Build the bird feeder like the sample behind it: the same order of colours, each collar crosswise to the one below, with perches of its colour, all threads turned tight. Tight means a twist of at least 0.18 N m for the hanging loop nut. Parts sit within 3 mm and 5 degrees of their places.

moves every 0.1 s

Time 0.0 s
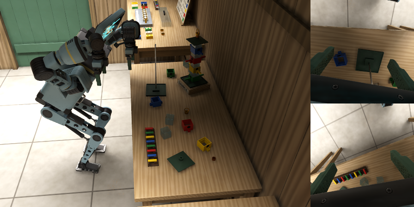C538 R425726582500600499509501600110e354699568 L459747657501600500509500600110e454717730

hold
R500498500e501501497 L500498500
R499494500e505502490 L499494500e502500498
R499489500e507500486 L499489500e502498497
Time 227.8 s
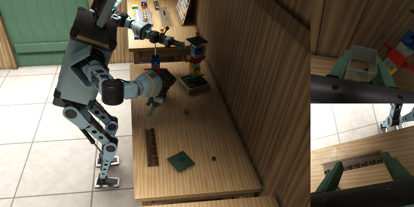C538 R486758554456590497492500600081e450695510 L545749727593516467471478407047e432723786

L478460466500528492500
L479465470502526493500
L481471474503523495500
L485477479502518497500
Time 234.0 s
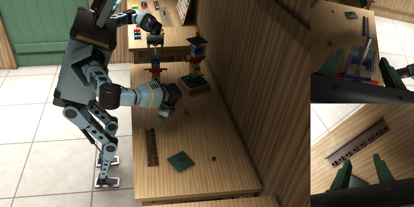C538 R504768537474596509533500595045e447699508 L497735671500548413400500500072e449716779

R536520466495524491500 L499480531
R536519465494524491500 L495478537502503500500
R536519465494524491500 L491479541504506500500
R535520465494524492500 L485482545507510499500
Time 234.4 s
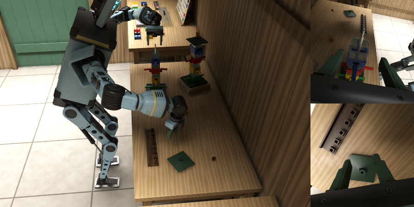C538 R519777521490599508565500576045e451701509 L495725687497551414400500504072e440712784

R533521466493523493500 L480486548510514499500
R526523473494518494500 L478493550512516498500e485487507
R518525482495512496500 L478500552513516497500
R510525491497506498500 L478510552513517497500
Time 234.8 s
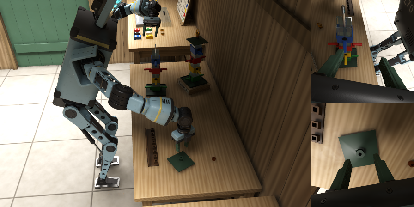C538 R530787509499600501583500556045e458704513 L486722709481565426403501526072e433707788

R505521497499502499500 L479519550513518496500
R501513499 L482529547513517496500
L484536543512516495500
L485541539511515495500
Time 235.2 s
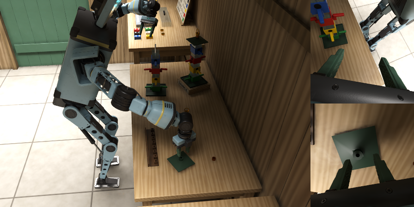C538 R531793508500600500584500554045e461707515 L478733729470578445413501549072e426708790

L486543536510515494500
L488544535510514494500
L489542532509513494500
L491533526507511495500
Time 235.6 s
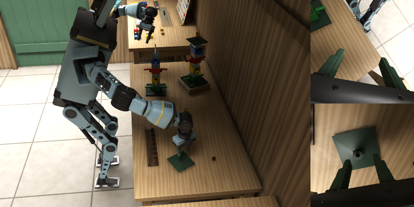C538 R531793508500600500584500554045e460707515 L473752745468587464426500567072e418709792

L494522518504508496500
L497511509502504498500
L499504503501501499500
hold
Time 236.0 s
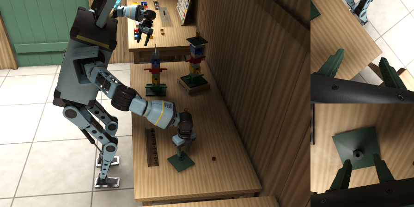C538 R531793508500600500584500554045e460707515 L471758750469590469431500572072e415709792

hold
R497507498
R494515496
R494520496
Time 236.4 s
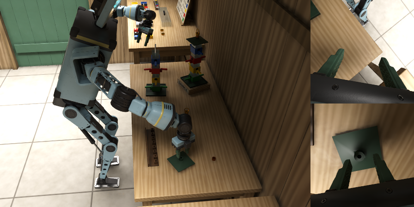C538 R529796507500600500584500555045e460708515 L471758750469590470431500572072e415709792

R497520498
R499516500
R500509500
R500503500
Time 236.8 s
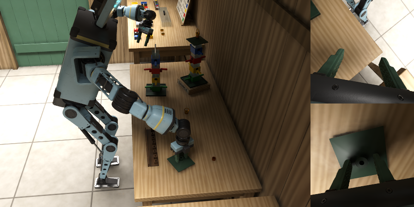C538 R529803506500600500584500555045e461711516 L471758750469590470431500572072e415709792

hold
R500500500500501500460
R500500500500501500460
R500500500500500500460
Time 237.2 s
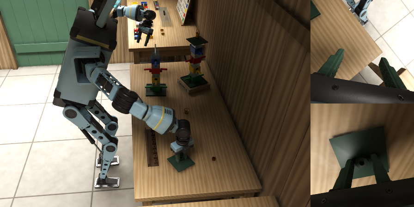C538 R529803506500600500584500554029e461711516 L471758750469590470431500572072e415709792

R499500500500500500471
hold
hold
R500499500
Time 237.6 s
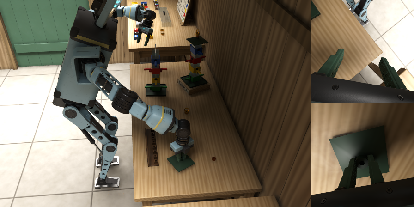C538 R528803506500600500584500554023e461711516 L471758750469590470431500572072e415709792

R500490500
R500477501500499500500
R499465504e490482493
R498458510500498500500
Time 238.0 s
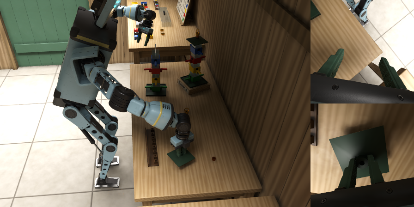C538 R528792508500600500584500555023e458707513 L471758750469590470431500572072e415709792

R495458520500495500500 L500500500
R493461531500493500500
R493461536500492500500
R492461538500491501500
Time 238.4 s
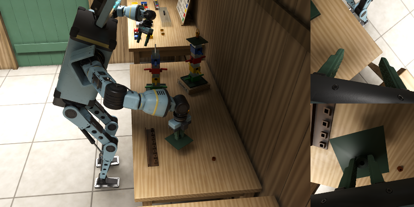C538 R526774521501600500577500563023e452700510 L471758750469590470431500572072e415709792

R491462538500491501500
R492462538500491500500e499487500
R492462538500491500500e501486503
R492462538500491501500e504486505
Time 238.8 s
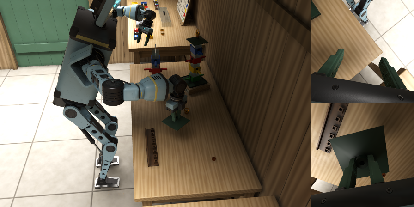C538 R522757538501600499568500573023e450695510 L471758750469590470431500572072e415709792

R492462538500491501500e506485506
R492462538500491500500
R492461539500491500500
R492463540501491501500
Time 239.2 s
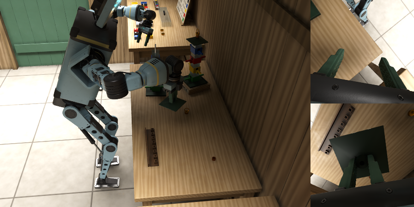C538 R519740556500600499557500582023e454689513 L471758750469590470431500572072e415710792

R492466541501491501500
R491468542500491500500e514479516
R490470544500491500500e514477518
R490473546500491500500e516478521
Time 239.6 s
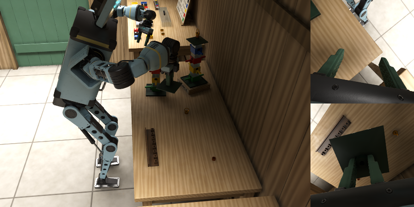C538 R515726575500600500546500589023e460680520 L471758750469590470431500572072e415709792

R491477547500491500500e517479524
R491479549500491500500
R490482550500492500500
R489484551501492500500
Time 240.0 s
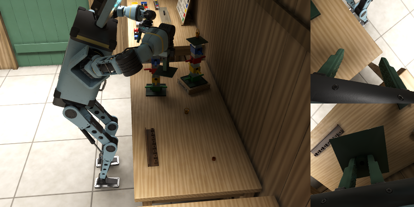C538 R511717597500600499533501594023e468671531 L471758750469590470431500572072e415710792

R489487551501491500500e516482533
R490489552500491500500e515481537
R490490552500491500500e515484540
R490490552500491500500e514487541
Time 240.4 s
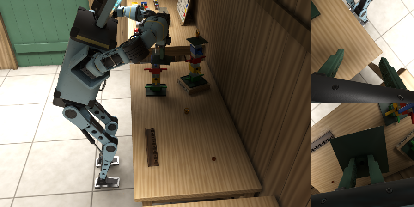C538 R507713620500600499520500598023e475663547 L471758750469590470431500572072e415710792

R489490552500492500500e512488542
R488491552501492500500e510490542
R486494549501491500500e508492541
R484496544500491500500e505494538
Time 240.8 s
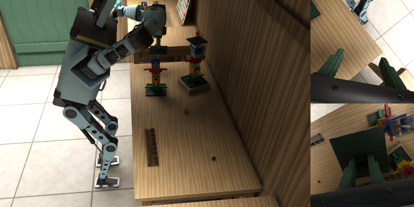C538 R501709643500600500507500600023e480659566 L471758750469590470431500572072e415710792

R484499535500493500500e503496530
R487501525500495500500e502498521
R493500512e500498510
R498501503
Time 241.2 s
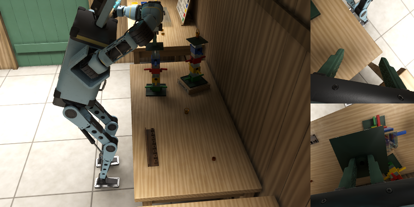C538 R497709652500600499501501600023e481657576 L471758750469590470431500572072e415709792

hold
hold
R501500510
R502501520
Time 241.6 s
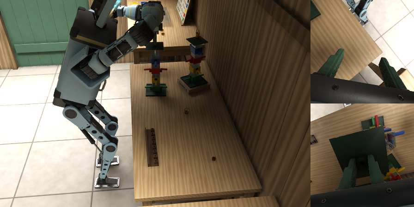C538 R497710655500600500501500600023e481657578 L471758750469590470431500572072e415710792

R502502528
R502502532501501500500
R502502532
R502502529e497501529
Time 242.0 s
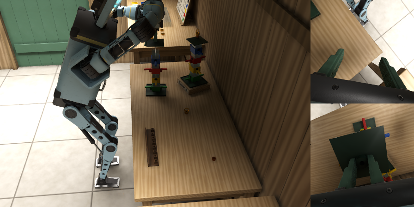C538 R498711668500600500502500600023e482659591 L471758750469590470431500572072e415710792

R501506520
R500509510
R500511503
R500511500
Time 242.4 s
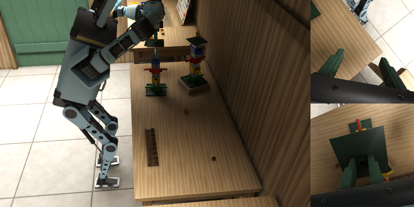C538 R498715672500600500502500600023e482660597 L471758750469590470431500572072e415710792

R500510500
R500508500
R500504500
hold
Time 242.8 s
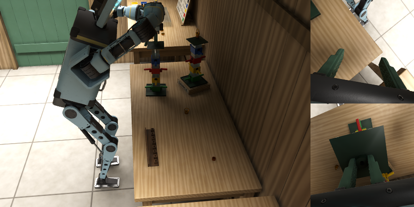C538 R499718672500600500502500600023e483662596 L471758750469590470431500572072e415710792

hold
R500506500
R500513500
R500515500
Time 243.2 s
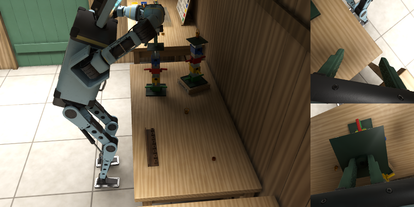C538 R498721672500600500501500600023e484663596 L471758750469590470431500572072e415710792

R501514500
R500511500
R500508500
R500506500
hold
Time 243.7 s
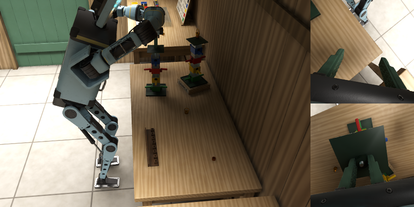C538 R498724672500600501502499600023e485665596 L471758750469590470431500572072e415710792

hold
R499504499
R498502498
R498502497
R501500498
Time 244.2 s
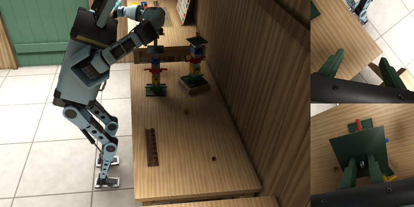C538 R498725672500600501501499600023e485665595 L471758750469590469431500572072e415710792

R502499499
R503499499
R503499501
R503499502
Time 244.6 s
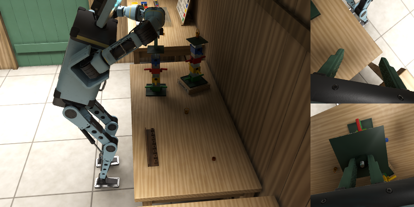C538 R499725672500600500501500600023e485665596 L471758750469590470431500572072e415710792

R501499503
R498500503
R497500502
R497499500
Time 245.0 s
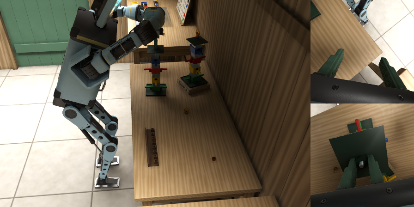C538 R498725672500600500502500600023e485665597 L471758750469590470431500572072e415710792

R498499498
R498499498
R500501499
R501503500e500500502
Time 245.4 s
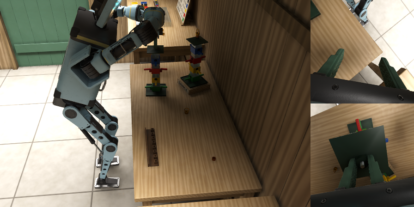C538 R498725672501600501501499600023e485665596 L471758750469590469431500572072e415710792

R501503500e500500503
R501500501e499498501
hold
hold
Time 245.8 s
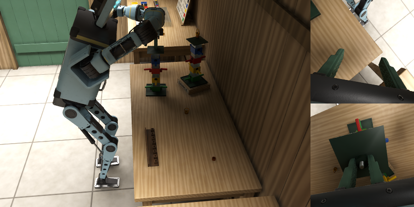C538 R498726672500600500501500600023e485664596 L471758750469590470431500572072e415709792

R500503500
R500506500
R500508499
R500507499
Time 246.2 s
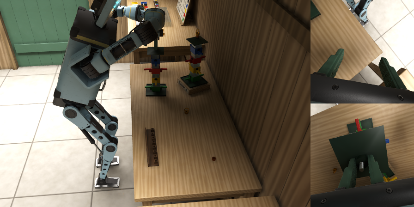C538 R498728672500600500501500600023e486666596 L471758750469590470431500572072e415709792

R500504500
hold
hold
R500504500500500500521
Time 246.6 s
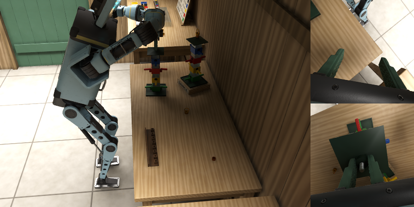C538 R498728672500600501501499600023e486666596 L471758750469590470431500572072e415709792

hold
hold
hold
R500501497
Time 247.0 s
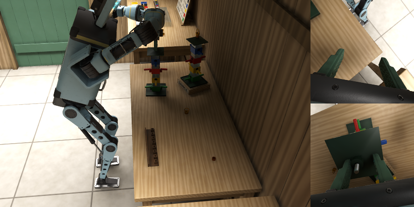C538 R498728673501600501501499600044e486665596 L471758750469590469431500572072e415709792

R500493497
R501480498500501501500
R501467498501502501500
R503464492503505501497
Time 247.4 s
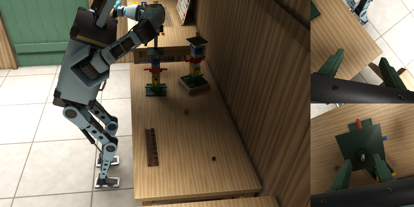C538 R499718671499600502504498600044e484663595 L471758750469590469431500572072e415709792

R507465482505510501500e494486475
R511467473508516502500e494487463
R514469466510520503500e494491454
R516470463511522503500e493495450
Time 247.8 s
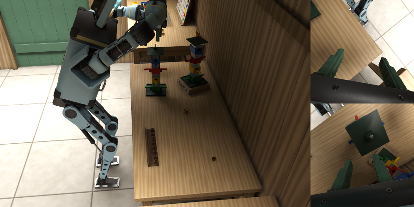C538 R504703658499599515529486595041e482658580 L471758750469590469431500572072e415710792

R517471462511523503500e490496451
R517472462511524502500
R517475460511525503500
R519476459510526503500
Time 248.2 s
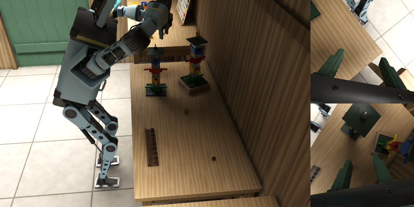C538 R512691641504595532563473573041e476657559 L471758750469590469431501572072e415710792

R520479457510526504500e490512460
R520482456510527504500e489513462
R521487455510528504500e487515463
R521491455510528504500e487517465
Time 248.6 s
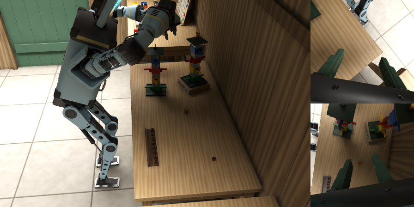C538 R520684621514589543588469536041e471662541 L471758750469590469431500572072e415710792

R522497453510529505500
R522502453509529505500
R522508453509528505500
R521513454509527504500
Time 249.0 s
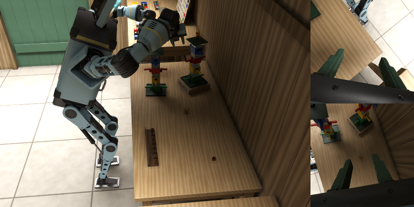C538 R530686600528584547596474491041e464670528 L471758750469590469431500572072e415710792

R520519455508526504500
R520524456507525504500e483516479
R519528458506524503500
R518530460505522502500
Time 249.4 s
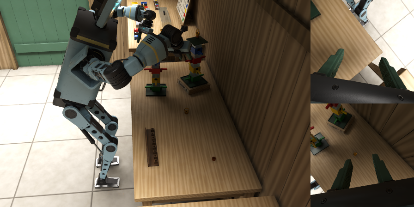C538 R538697580541581543586481453041e456678518 L471758750469590469431500572072e415710792

R518532461505521502500
R517534463505521502500
R516536464505520502500
R515538465504518501500
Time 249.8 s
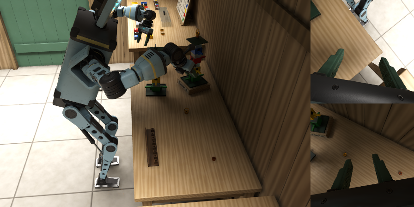C538 R545713564550579535568489428041e451687512 L471758750469590469431500572072e415710792

R515540466504517501500e491514492
R515541467503517501500e492510494
R514540468503517500500
R513541469503516500500
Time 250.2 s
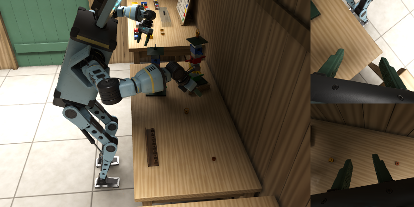C538 R551731549557578525548493412041e447693509 L471758750469590469431500572072e415710792

R513542469503515500500
R513543469502515500500
R513543470502514500500
R512543471502514499500
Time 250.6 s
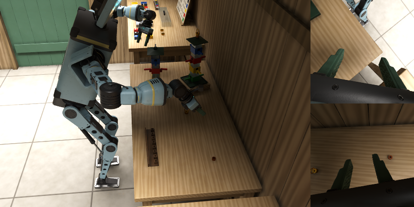C538 R556750536562577515528497404041e448698508 L471758750469590470431500572072e415710792

R512543471502513499500
R512543471501513499500e511506505
R512544471501513498500e512506506
R511544472501513498500
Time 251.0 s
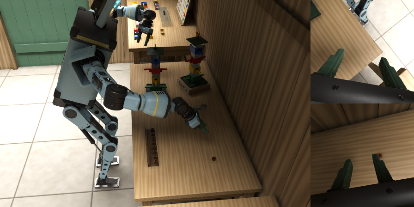C538 R561769523565576505508499400041e452702510 L471758750469590470431500572072e415709792

R510545471501513499500
R511543474501511499500
R508544479500509499500
R505539487500506499500
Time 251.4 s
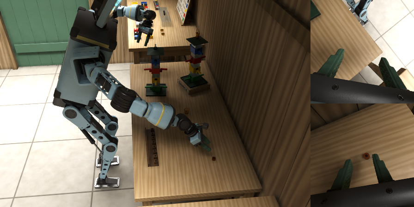C538 R565789513566575495493500400041e460709515 L471758750469590470431500572072e415710792

R503530494
R501519498
R500508499
hold
